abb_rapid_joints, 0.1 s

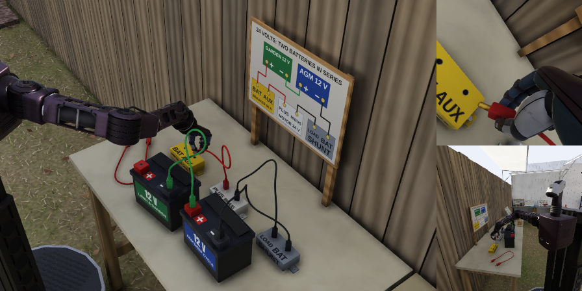R joints 77 91 -102 93 60 -45 38, 389 -541 905, -18 -11 -98, 91 -40 -12, 12, tips 12 26 104, 19 50 105, 6 50 105, -8 35 47, -18 35 43. Torso joints 702. Base. Camera -838 -1191 2115, 69 32 -65, 42 -91 0
MoveAbsJ [77.2,91.1,-101.7,92.6,60.3,-44.6,38.3], vmax, fine, tool0;
g_MoveTo 11.6;
Set_thumb [12.0,26.1,104.2];
Set_index [19.1,50.5,104.7];
Set_middle [6.4,50.0,105.1];
Set_ring [-8.0,35.2,47.3];
Set_little [-18.2,34.9,43.1];
Set_torso [702.5];
Set_base [0.0,0.0,0.0];

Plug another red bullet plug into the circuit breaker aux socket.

MoveAbsJ [77.2,91.1,-100.9,97.2,48.8,-46.1,40.3], vmax, fine, tool0;
g_MoveTo 0.3;
Set_thumb [13.6,47.1,96.2];
Set_index [17.9,41.8,101.5];
Set_middle [4.4,38.7,100.0];
Set_ring [-8.1,35.4,47.1];
Set_little [-18.0,34.9,43.0];
